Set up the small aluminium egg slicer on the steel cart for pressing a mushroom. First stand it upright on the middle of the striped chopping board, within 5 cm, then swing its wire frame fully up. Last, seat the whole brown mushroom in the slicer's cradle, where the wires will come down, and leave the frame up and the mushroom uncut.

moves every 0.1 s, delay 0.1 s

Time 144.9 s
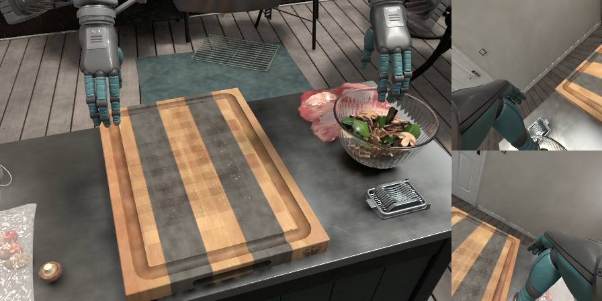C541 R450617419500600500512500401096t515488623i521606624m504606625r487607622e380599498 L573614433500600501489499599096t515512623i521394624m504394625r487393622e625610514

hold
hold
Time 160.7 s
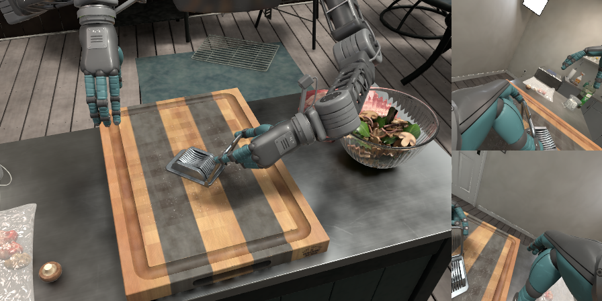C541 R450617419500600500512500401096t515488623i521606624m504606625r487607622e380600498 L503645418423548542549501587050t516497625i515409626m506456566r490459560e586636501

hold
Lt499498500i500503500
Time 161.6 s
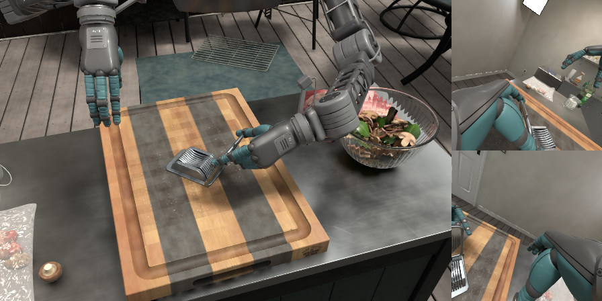C541 R450617419500600500512500401096t515488623i521606624m504606625r487607622e380600498 L503645418424549542549500587064t516507625i516398625m506456570r490460563e586636501

R497504495500501500500t500511501i500489501m500488500r500488500 L505495497m500500503r500500502
R492510487500503500500 L513487493r500500501
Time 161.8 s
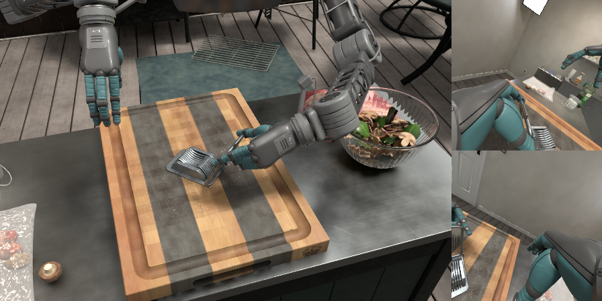C541 R450617419500600500512500401096t515488623i521605624m504606625r487606622e380600498 L503645418424549542549500587065t515508624i516399625m506456573r490460565e586636501

R486517478500504500500t500514501i500487500m500488500r500489500 L523481491498500497500t500501500m500500501e512484494
R481523470500506500500t500504501i500499500m500499500r500495500 L530478491496500493500r500500501
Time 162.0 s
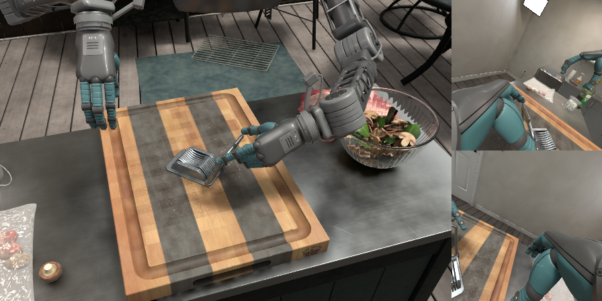C541 R448619416500600500509500400082t515498624i521595625m504596625r488596622e381600498 L506642416424549542549500587066t515508624i516398625m506456574r490460565e586635500

R478527465500507500500t500519501i500490501m500494500r500494500 L532481495494500489500
R477529464500507500500t500504500i500497500m500499500 L529487500493500486500
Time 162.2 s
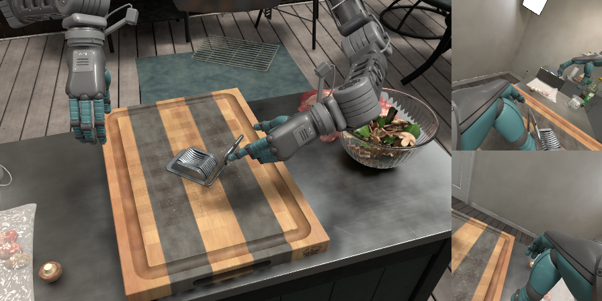C541 R443625409500600501505501400077t515502625i521593626m504594625r488593622e381601498 L513638415427555540548501587067t515509624i516398625m506456574r490460566e590631499

R477528464499507500500t501520499i500487500m500493500 L525491504492500485500
R477528465499508500500t500494499i500501499m500497500 L523494505491500484500
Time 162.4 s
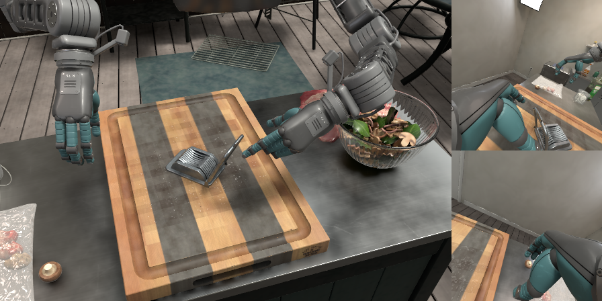C541 R439631401500600501500501400064t515510625i521587626m504591625r488589622e383603496 L519636415433565537548500587066t515509624i516398625m506456574r490460566e594628499

R478528465499508500500t500510499i500493500m500493500 L523494505491500484500
R477528464500507500500t499489499i500505500m500500499 L523495505492500485500
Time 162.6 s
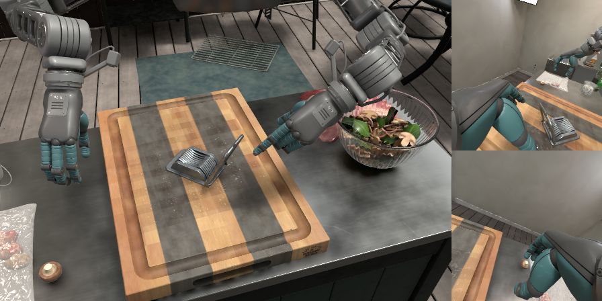C541 R434637394500600501494501400058t515513625i521584626m504588625r488589622e385605494 L524635416441574532548501587066t515509624i516398625m506456574r490460566e599625500

R477528464500507500500i500504500m500501500 L522495506492500485500
R477527464499507501500 L522495506491500484500
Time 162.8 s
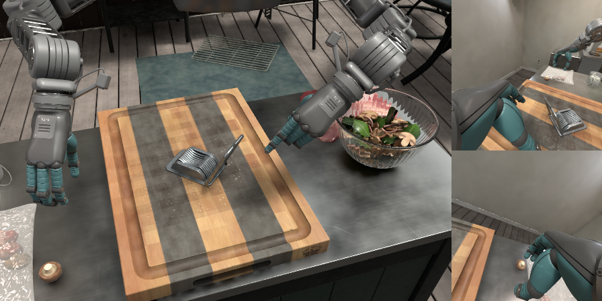C541 R429643386500600501489501401059t515512625i521585626m504586625r488589622e389606491 L530634417450582528548500588066t515509624i516398625m506456574r490460566e603623501

R478527464499507501500 L522495506491500484500
R478527465499507500500 L523495505492500484500
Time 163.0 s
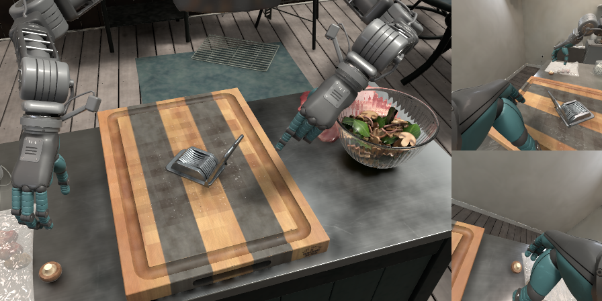C541 R424648378500600501484501401067t514506624i521588626m504588625r488589622e393608488 L535633418460589522548501588066t515509624i516398625m506456574r490460566e606621502

R481524470499507500500 L522496505492500484500
R486518477499505500500 L522496506491500485500
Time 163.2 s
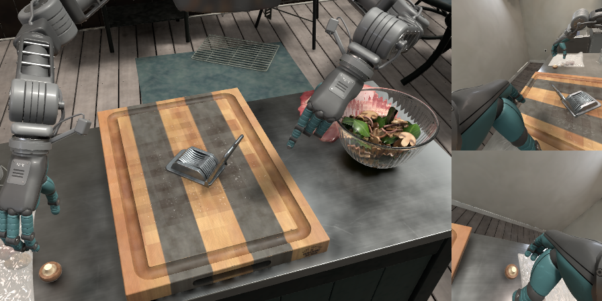C541 R420654371500600501479501402068t514505624i521588626m504588625r488589622e399608484 L540633418471594516548500588066t515509624i516398625m506456574r490460566e610618504

R492511485499503500500 L522496506492500485500e516488508
L521497506492500485500
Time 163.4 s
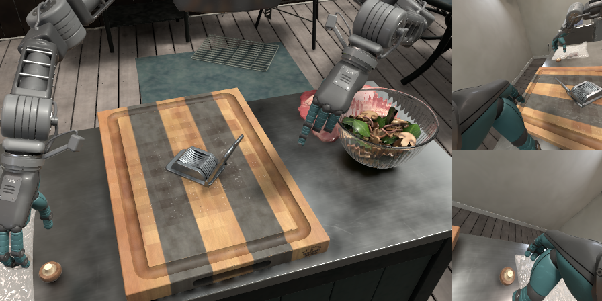C541 R417657367500600501476501403068t514505624i521588626m504588625r488589622e405609481 L545632420481598510548501588066t515509624i516398625m506456574r490460566e613616505

R499500498 L518496505493500487500
R499499500500500501500 L514498504494500490500
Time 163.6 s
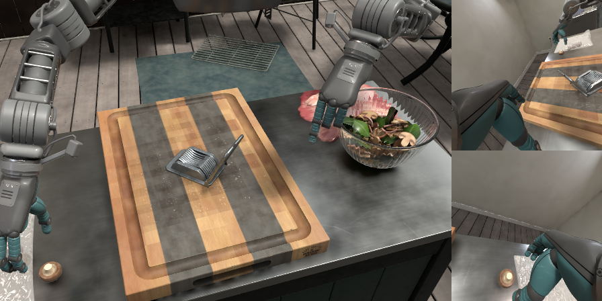C541 R417658366500600500475500403068t514505624i521588626m504588625r488589622e407608480 L550631420492600504548500588066t515509624i516398625m506456574r490460566e616614507

L509499502497500493500
hold
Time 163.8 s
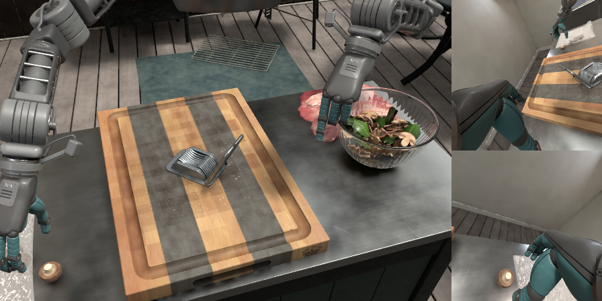C541 R417658366500600500475500403068t514505624i521588626m504588625r488589622e407608480 L553631421498600500548501588066t515509624i516398625m506456574r490460566e618613508

L500499500
hold
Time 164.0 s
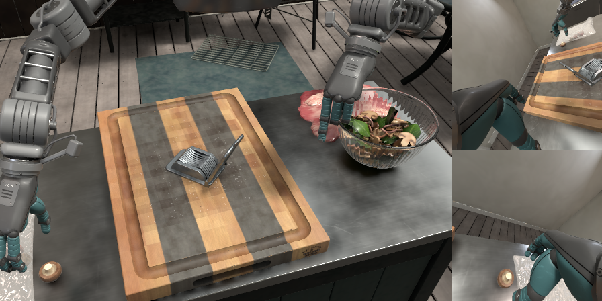C541 R417658366500600500475500403068t514505624i521588626m504588625r488589622e408608480 L553631421500600500548500588066t515509624i516398625m506456574r490460566e619612509

hold
R503511499 L500500500
R505522497
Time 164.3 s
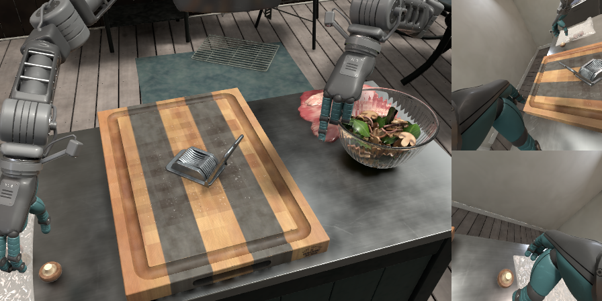C541 R417658366500600500475500403068t514505624i521588626m504588625r488589622e408608480 L553631421500600500548500588066t515509624i516398625m506456574r490460566e618612508

R507528497
R506525497
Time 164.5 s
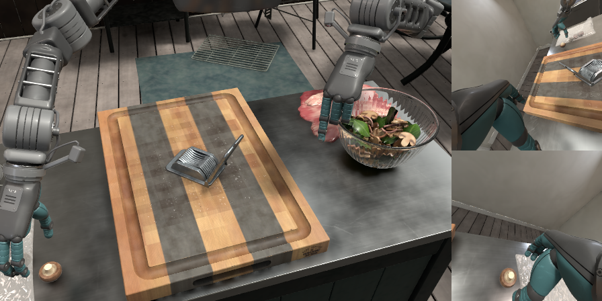C541 R418662365500600500475500403068t514505624i521588626m504588625r488589622e409610479 L553631421500600500548500588066t515509624i516398625m506456574r490460566e618612508

R503522498
R502519499
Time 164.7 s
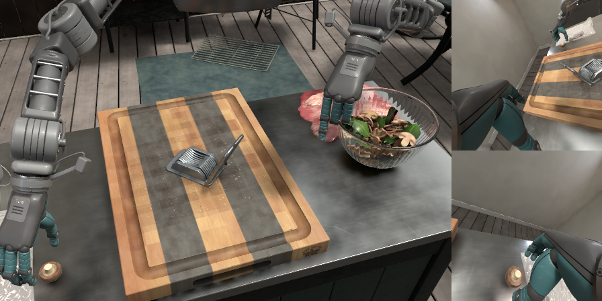C541 R419668365500600500475500403068t514505624i521588626m504588625r488589622e412611478 L553631421500600500548500588066t515509624i516398625m506456574r490460566e618612508

R501516500
R501513500
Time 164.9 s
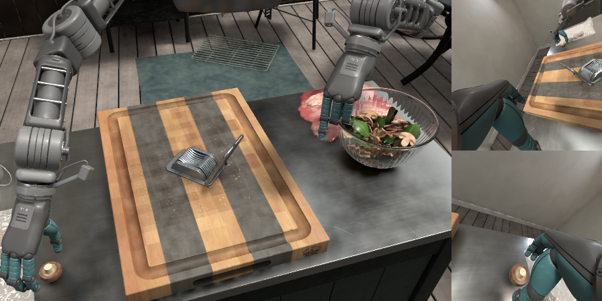C541 R419672364500600500475500403068t514505624i521588626m504588625r488589622e414613478 L553631421500600500548500588066t515509624i516398625m506456574r490460566e618612508

R500508500
hold
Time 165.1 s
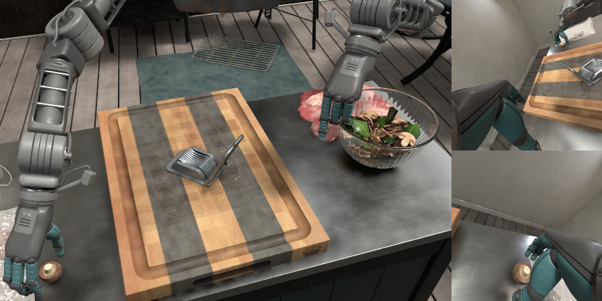C541 R420674364500600500475500403068t514505624i521588626m504588625r488589622e415614478 L553631421500600500548500588066t515509624i516398625m506456574r490460566e618612508

hold
R499500500t501507500i500495500m500494500r500494500
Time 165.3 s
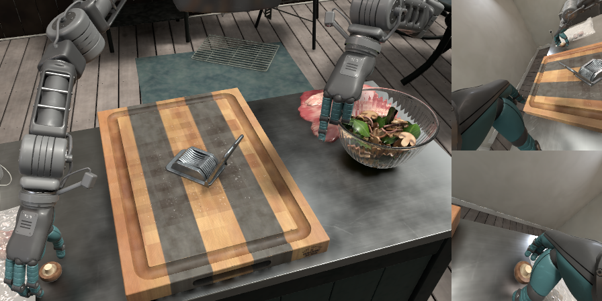C541 R420675364500600500475500403068t514505624i521588626m504588625r488589622e416614478 L553631421500600500548500588066t515509624i516398625m506456574r490460566e618612508

Rt501513500i500489500m500488500r500488500
Rt500513500i500489500m500488500r500488500
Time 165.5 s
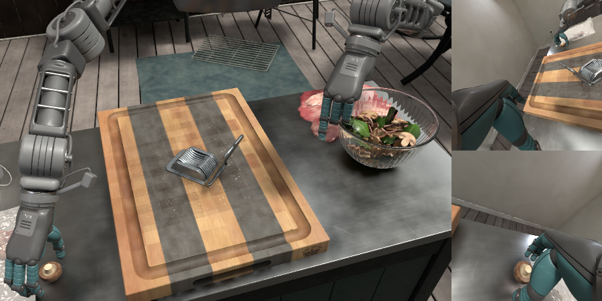C541 R419675364500600500475500403062t515509624i521585626m504585625r488586622e416614478 L553631421500600500548500588066t515509624i516398625m506456574r490460566e618612508

R500500500t500511500i500488500m500488500r500488500
Rt500509500i500488500m500488500r500488500
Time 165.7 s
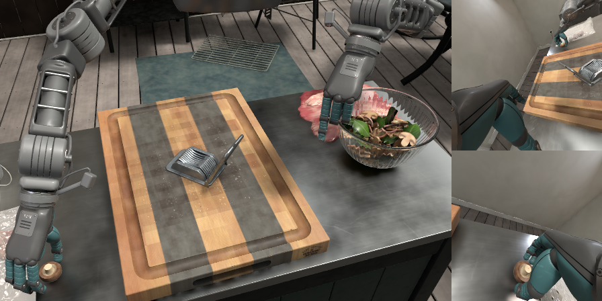C541 R419675364500600500475500403045t515517624i521578626m504576625r488577622e416614478 L553631421500600500548500588066t515509624i516398625m506456574r490460566e618612508

Rt500509500i500488500m500489500r500489500
Rt500498500i500499500m500494500r500495500
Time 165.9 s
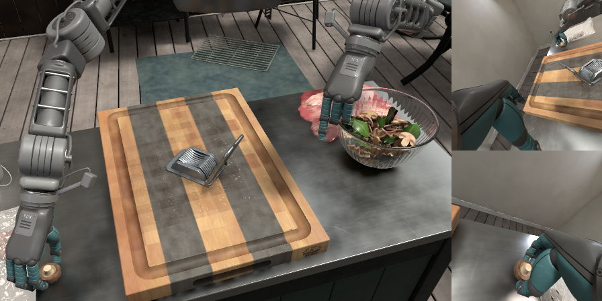C541 R419675364500600500475500403034t515521624i521571626m504569626r488570622e416614478 L553631421500600500548500588066t515509624i516398625m506456574r490460566e618612508

Rt500502499i500496499m500498499r500494500
Rt501508498i500493498m500497498r500495500
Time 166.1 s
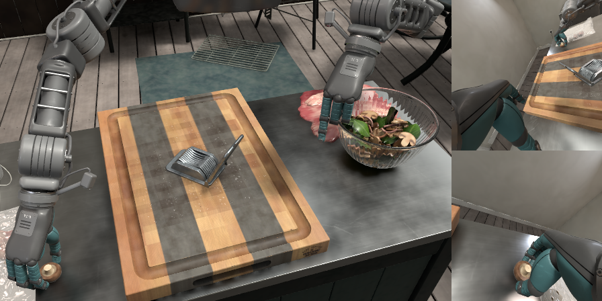C541 R419675364500600500475500403034t515519625i521570626m504567626r488566622e416614478 L553631421500600500548500588066t515509624i516398625m506456574r490460566e618612508

Rm500497499
Rt500508499
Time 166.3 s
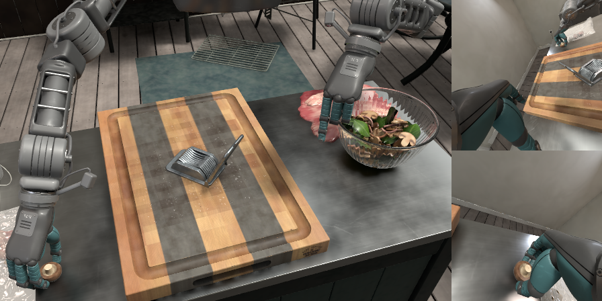C541 R419675365500600500475500403032t515520624i521569626m504566625r488562622e416614478 L553631421500600500548500588066t515509624i516398625m506456574r490460566e618612508

hold
hold
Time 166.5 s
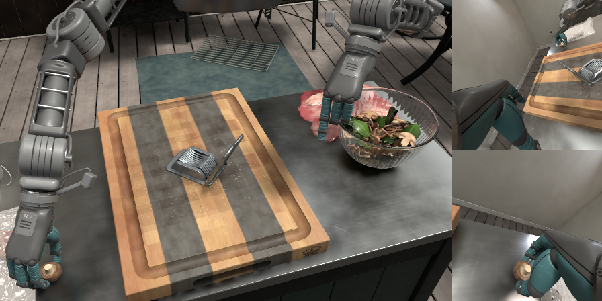C541 R419675364500600500475500403032t515520624i521568625m504566626r488561622e416614478 L553631421500600500548500588066t515509624i516398625m506456574r490460566e618612508

hold
R504488505
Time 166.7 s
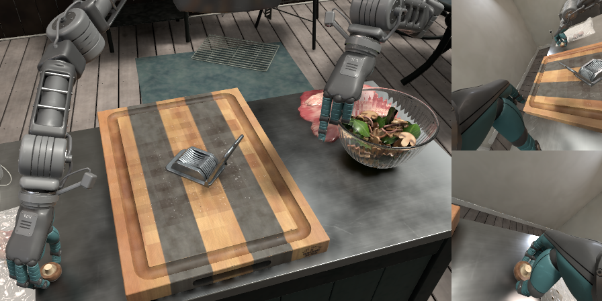C541 R419675364500600500475500403032t515520624i521568625m504566626r488561622e416614478 L553631421500600500548500588066t515509624i516398625m506456574r490460566e618612508

R507475512
R509463518
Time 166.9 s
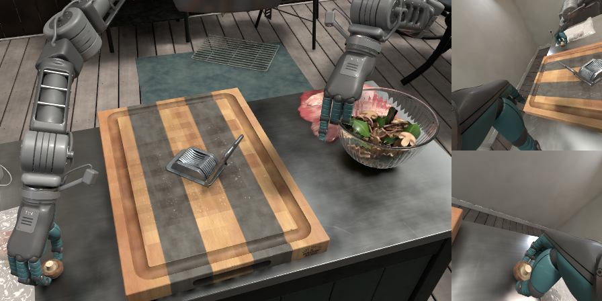C541 R421672366500600500475500403032t515521624i521568625m504566626r488561622e414614479 L553631421500600500548500588066t515509624i516398625m506456574r490460566e618612508

R512458523
R519457527500500499500
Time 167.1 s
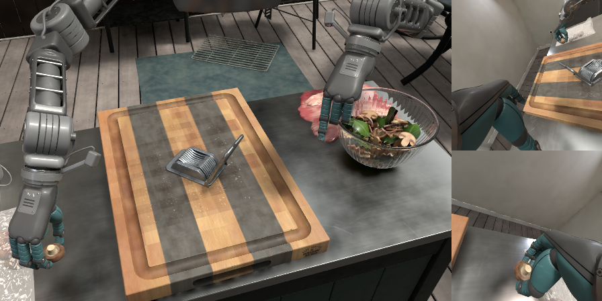C541 R423664370499600500475500403032t515521624i521568625m504566626r488561622e406612481 L553631421500600500548500588066t515509624i516398625m506456574r490460566e618612508

R523463530
R529473533e482497511
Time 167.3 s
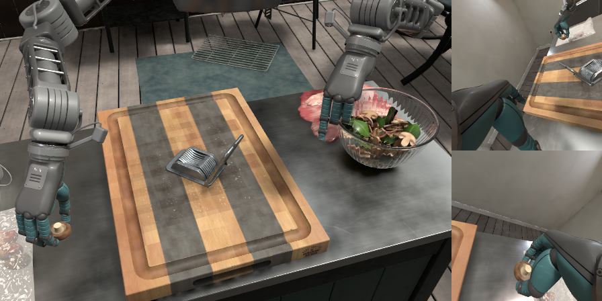C541 R427656376500600500475500403032t515521624i521568625m504566626r488561622e399610485 L553631421500600500548500588066t515509624i516398625m506456574r490460566e618612508

R535482535e488502509
R539490537
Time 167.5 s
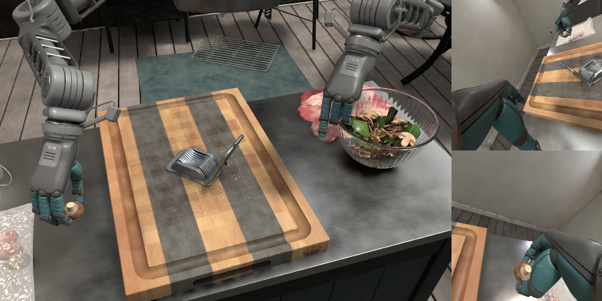C541 R433651383500600499475499403032t515521624i521568625m504566626r488561622e395609487 L553631421500600500548500588066t515509624i516398625m506456574r490460566e618612508

R539495537
R539497536
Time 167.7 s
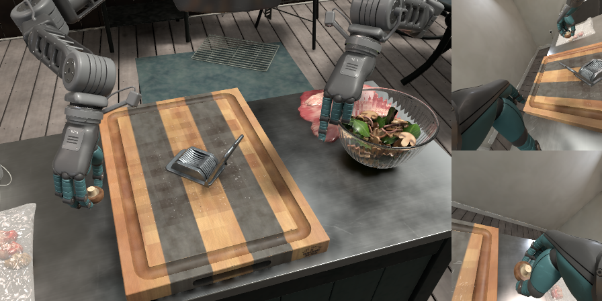C541 R441649391500600499475499403032t515521624i521568625m504566626r488561622e393610489 L553631421500600500548500588066t515509624i516398625m506456574r490460566e618612508

R539497536
R540497537
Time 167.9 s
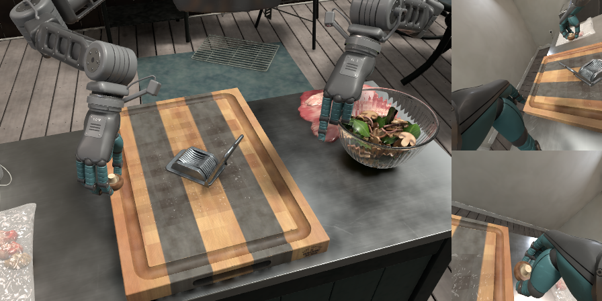C541 R449648399500600499475500403032t515521624i521568625m504566626r488561622e392611490 L553631421500600500548500588066t515509624i516398625m506456574r490460566e618612508

R541497537
R540497537
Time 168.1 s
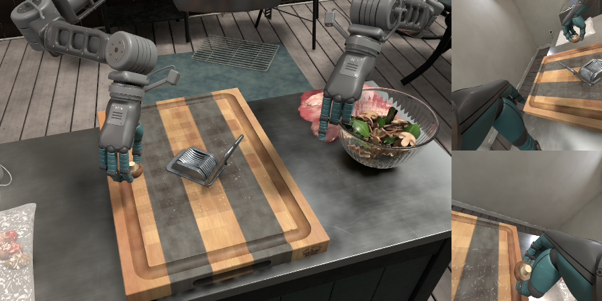C541 R457648407500600500475500403032t515521624i521568625m504566626r488561622e392611490 L553631421500600500548500588066t515509624i516398625m506456574r490460566e618612508

R539497536
R539497536
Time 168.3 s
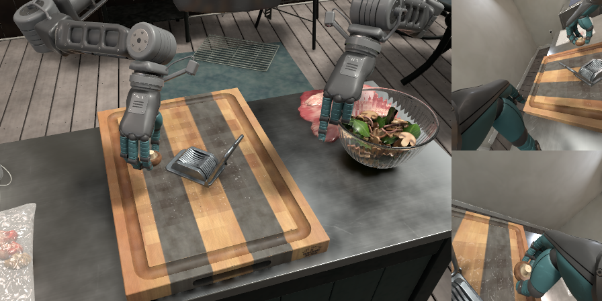C541 R466647415500600500475500403032t515521624i521568625m504566626r488561622e394612489 L553631421500600500548500588066t515509624i516398625m506456574r490460566e618612508

R538497535
R531497528
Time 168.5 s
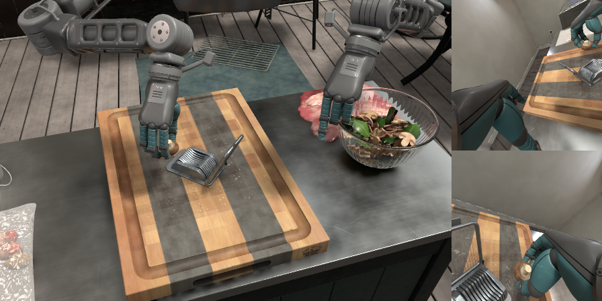C541 R474646423500600500475500403032t515521624i521568625m504566626r488561622e397613487 L553631421500600500548500588066t515509624i516398625m506456574r490460566e618612508

R521498520
R510499510
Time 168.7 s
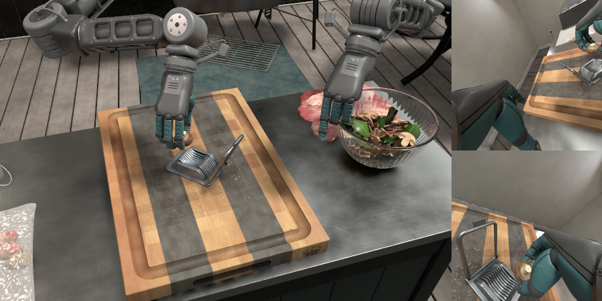C541 R480646428501600500475500403032t515521624i521568625m504566626r488561622e400613485 L553631421500600500548500588066t515509624i516398625m506456574r490460566e618612508

R503500503
R501500500
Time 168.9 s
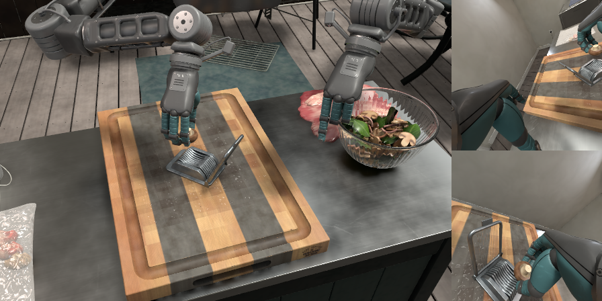C541 R481646430500600500475500403032t515521624i521568625m504566626r488561622e401614484 L553631421500600500548500588066t515509624i516398625m506456574r490460566e618612508

hold
R500500500
hold
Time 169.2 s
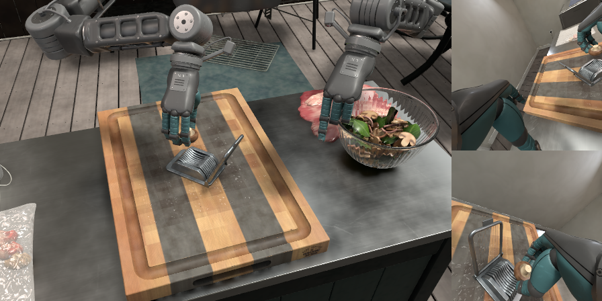C541 R481646430500600500475500403032t515521624i521568625m504566626r488561622e402614484 L553631421500600500548500588066t515509624i516398625m506456574r490460566e618612508

R502504499
R506513498
R508519497500500501500
